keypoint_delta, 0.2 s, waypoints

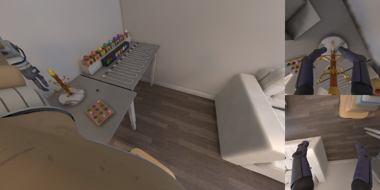R 488 283 -7, 0 100 0, -85 0 53, 126, tips 0 -74 146, 0 74 147. L -608 430 424, 0 100 0, -56 0 83, 30, tips 0 23 146, 0 -23 146. Base. Head 32 50. Camera 586, 0 77 64, 100 0 0

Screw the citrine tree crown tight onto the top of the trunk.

R500500500 L501511500498500501498501501t500500500i500500500 B500500500 E499500
